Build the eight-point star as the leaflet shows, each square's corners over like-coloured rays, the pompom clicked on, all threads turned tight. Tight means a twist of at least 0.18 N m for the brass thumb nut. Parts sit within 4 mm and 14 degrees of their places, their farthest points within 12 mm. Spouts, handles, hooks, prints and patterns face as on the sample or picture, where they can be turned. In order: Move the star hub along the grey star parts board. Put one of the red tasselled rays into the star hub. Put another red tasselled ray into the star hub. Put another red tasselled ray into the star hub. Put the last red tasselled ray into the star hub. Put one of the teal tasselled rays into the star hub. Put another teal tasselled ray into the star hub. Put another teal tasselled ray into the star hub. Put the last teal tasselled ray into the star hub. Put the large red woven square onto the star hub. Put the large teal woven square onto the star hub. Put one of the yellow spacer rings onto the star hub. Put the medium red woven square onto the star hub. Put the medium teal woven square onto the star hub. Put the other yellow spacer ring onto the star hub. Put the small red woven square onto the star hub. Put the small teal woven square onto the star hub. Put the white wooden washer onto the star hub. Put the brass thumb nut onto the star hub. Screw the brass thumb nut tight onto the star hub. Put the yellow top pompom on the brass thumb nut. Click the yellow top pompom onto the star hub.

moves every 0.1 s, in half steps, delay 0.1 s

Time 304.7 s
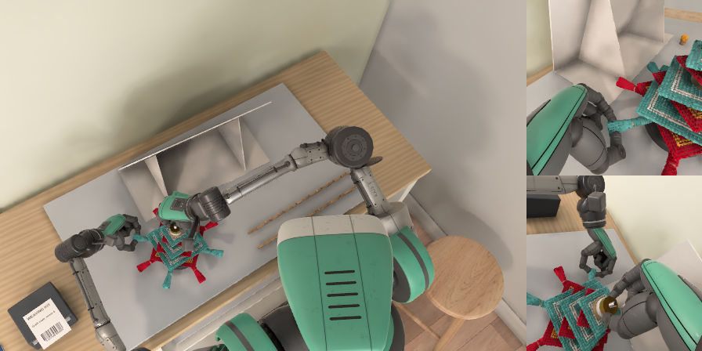C561 R471821383500600500411500546011t513527624i517563625m506544564r490541557l479541552e570758410 L443854390557582494490500400005t516469607i518442610m506455563r490457555l478458551e452834298

R501494496501586503500t503508498i499492497r500501500e441520462
R501496496500540500500t502499500i499500500m500499502r501499500l500499500
Rt502498500i500501500m500499501e489516503
Rt501497500i500501500
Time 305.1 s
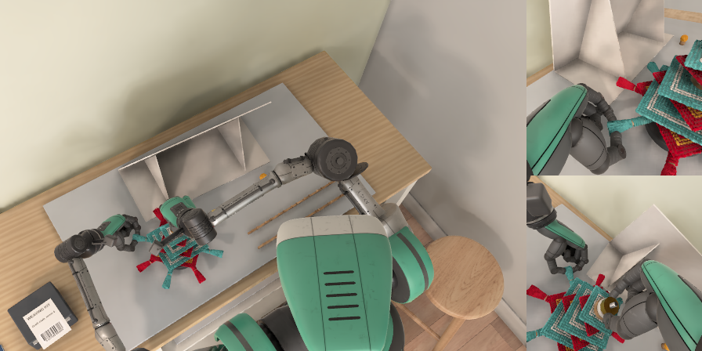C561 R471820383500600500443500582013t512526624i516564626m506544564r491541557l478541551e561758402 L443854389557582494490500400005t517469607i518442610m506455563r490457555l478458551e452834298

R501500498501462498500t501497500i500501499e517540547
R500502500499414497500t500495500i500504499m500500501r500500501l500500501 Lt500495496
R501504504499386497500t501497500i500506499m500501504r500499502l500500503
R501500504500380500500t502499500i500505500m500500506r499501505l501499503
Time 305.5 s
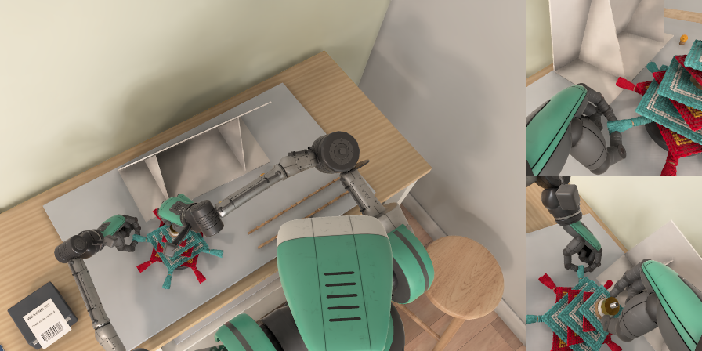C561 R471820383501600500417501555019t513522624i516568625m506544565r491540557l478540552e564764410 L443854389557582494490500400005t517469607i518442610m506455563r490457555l478458551e452834298

R500502500500384500500i500502501m500500506r499500504l501499505
R500502500498390499500m500499505r500499503
R500502500498394499500m500499504r500499503l500500504
R498500499498394499500m500500502l500500502
